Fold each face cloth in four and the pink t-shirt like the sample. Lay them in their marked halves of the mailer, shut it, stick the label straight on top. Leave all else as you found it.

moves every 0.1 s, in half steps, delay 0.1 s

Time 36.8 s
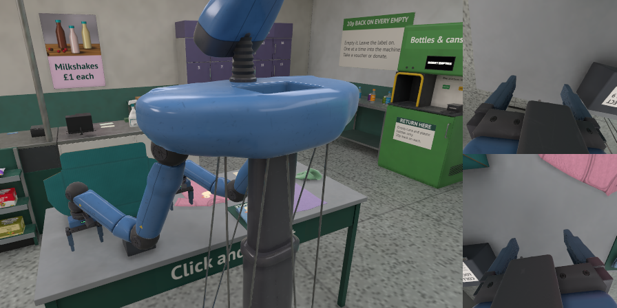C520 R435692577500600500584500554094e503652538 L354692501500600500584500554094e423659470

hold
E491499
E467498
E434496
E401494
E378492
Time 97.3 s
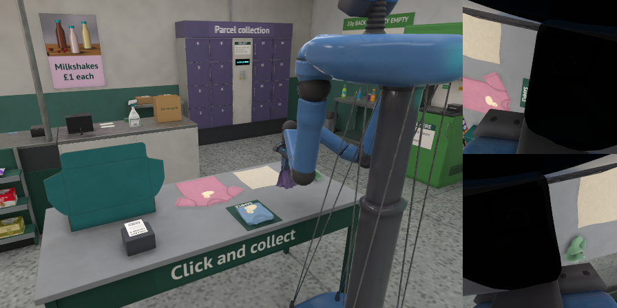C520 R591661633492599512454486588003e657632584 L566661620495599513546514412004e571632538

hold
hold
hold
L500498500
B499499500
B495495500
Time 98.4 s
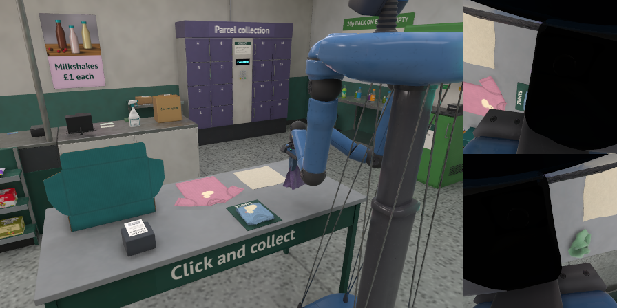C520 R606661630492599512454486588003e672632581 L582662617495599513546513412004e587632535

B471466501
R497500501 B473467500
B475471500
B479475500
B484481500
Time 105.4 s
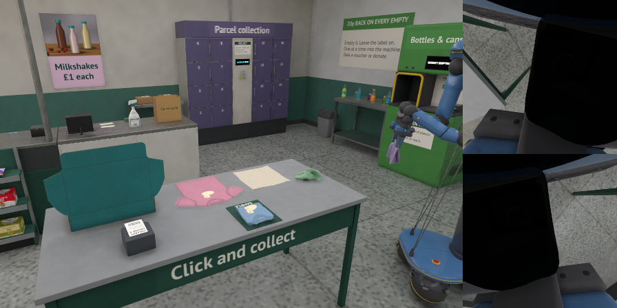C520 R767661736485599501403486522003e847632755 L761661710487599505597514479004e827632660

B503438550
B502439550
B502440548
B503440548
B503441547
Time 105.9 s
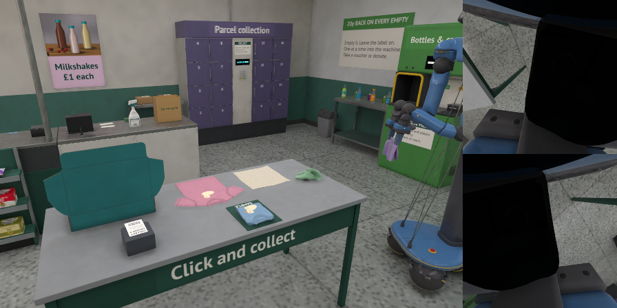C520 R766661751485599499401485503003e842632784 L766661723486599502599514498004e840632687

B502443546
B502444545
B502446544
B502447543
B502449541
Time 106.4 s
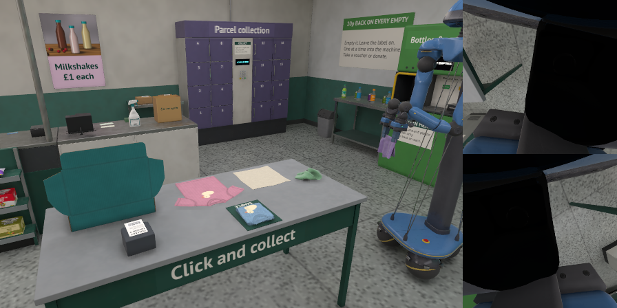C520 R763661763486599496402486486003e832632809 L767661736486599500598514515004e846632713

B502451540
B502453538
B502455536
B501457534
B501460533
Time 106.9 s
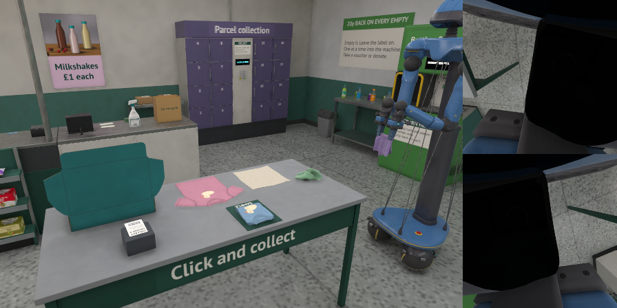C520 R759661773487599494405486472003e820632829 L767661747486599498595514529004e848632736

B501462531
B501464529
B501467526
B501470524
B500473522
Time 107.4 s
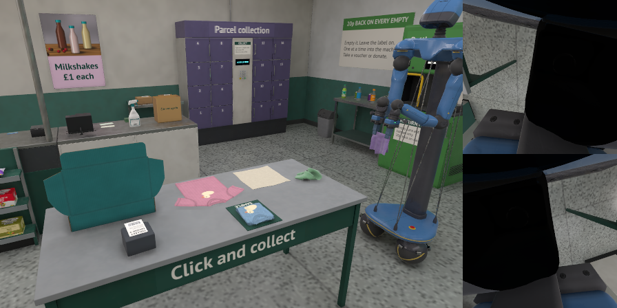C520 R755661780487599493409486461003e809632842 L765661755486599496591514539004e848632753

B500476520
B500479517
B500481515
B500484513
B501488510
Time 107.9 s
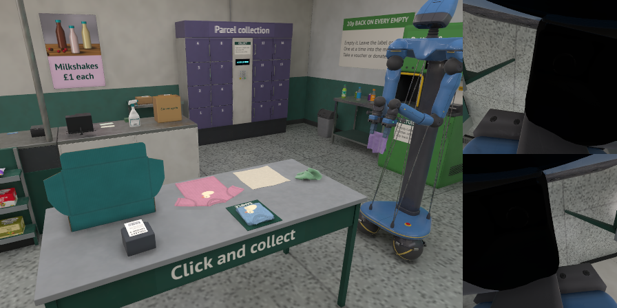C520 R752661784488599492412486456003e803632849 L765661760487599496588514545004e847632763

B500491507
B500494505
B500497503
B500498501
B500497502
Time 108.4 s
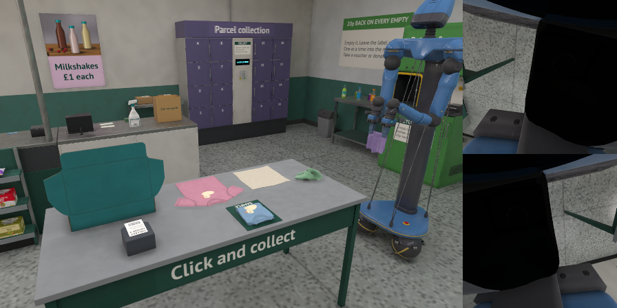C520 R751661785488599492412486454003e801632851 L764661761487599495588514546004e846632765

B500494505
B500490508
B500487510
B500484512
B500481514
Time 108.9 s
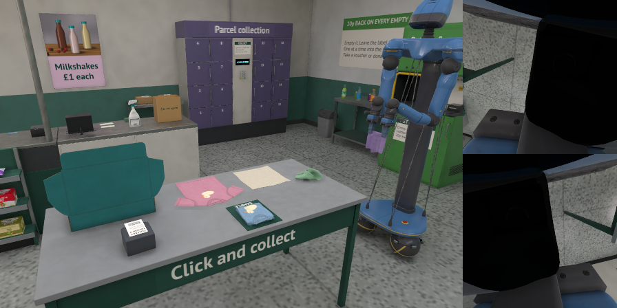C520 R750661787488599491414486451003e797632854 L763662763487599495586514549004e845632770

B500478516
B501476519
B501473521
B501470523
B501467525
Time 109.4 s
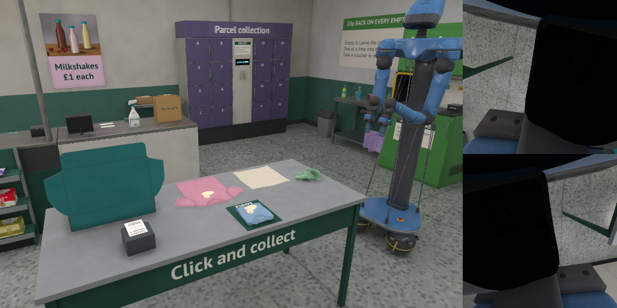C520 R746661791489599491417486446003e790632861 L761661768487599494583514555004e843632779

B501465528
B501462530
B501460531
B501457533
B501455535
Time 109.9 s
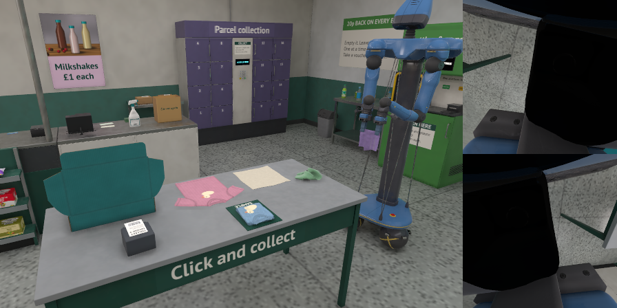C520 R739661798490599489425486436003e772632873 L757661777488599493575514565004e836632800

B502453536
B502451538
B502449539
B502447541
B502446542
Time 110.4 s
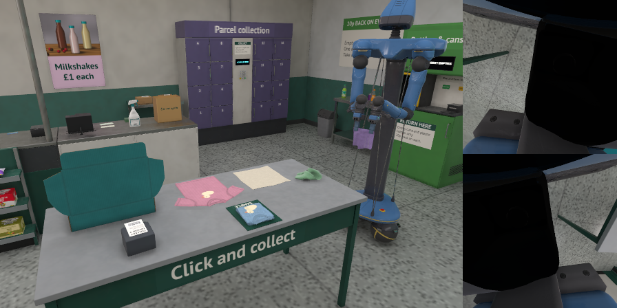C520 R729661805492599488435486425003e751632885 L750661787489599491565514575004e824632822

B502445544
B502443544
B503441545
B503440546
B503440547
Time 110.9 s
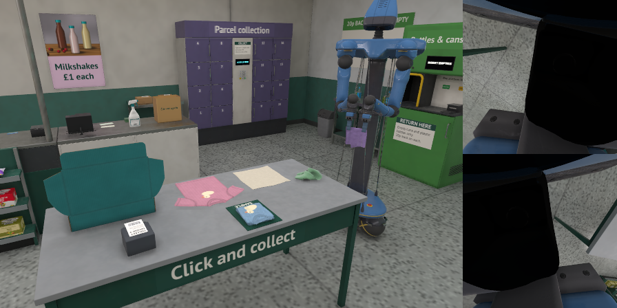C520 R717661811494599487449485415003e724632893 L740661797491599489551514585004e808632844

B502439548
B503438548
B503437548
B503437549
B502437549
